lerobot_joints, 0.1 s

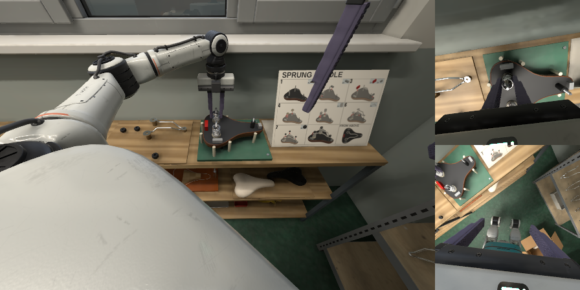R joints 139 7 -100 78 -42 98 -110, 372 10 353, 0 0 -100, 0 -100 0, 128. L joints 87 57 -79 76 87 -98 61, 521 412 99, -1 0 -100, 68 -74 0, 30. Torso joints 278. Base. Camera 130 53 467, 51 46 -73, 67 -75 0
{"right_j1.pos": 138.6, "right_j2.pos": 7.4, "right_j3.pos": -99.5, "right_j4.pos": 77.7, "right_j5.pos": -42.4, "right_j6.pos": 98.3, "right_j7.pos": -110.4, "right_grip.pos": 100, "left_j1.pos": 87.4, "left_j2.pos": 56.9, "left_j3.pos": -79.4, "left_j4.pos": 76.1, "left_j5.pos": 87.0, "left_j6.pos": -98.3, "left_j7.pos": 61.4, "left_grip.pos": 24, "t1.pos": 278.0, "forward.pos": 0.0, "left.pos": 0.0, "turn_left.pos": 0.0}

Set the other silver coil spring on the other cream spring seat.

{"right_j1.pos": 138.7, "right_j2.pos": 7.4, "right_j3.pos": -99.5, "right_j4.pos": 77.7, "right_j5.pos": -42.4, "right_j6.pos": 98.4, "right_j7.pos": -110.4, "right_grip.pos": 100, "left_j1.pos": 87.4, "left_j2.pos": 56.9, "left_j3.pos": -79.4, "left_j4.pos": 76.1, "left_j5.pos": 87.0, "left_j6.pos": -98.2, "left_j7.pos": 61.3, "left_grip.pos": 33, "t1.pos": 277.9, "forward.pos": 0.0, "left.pos": 0.0, "turn_left.pos": 0.0}
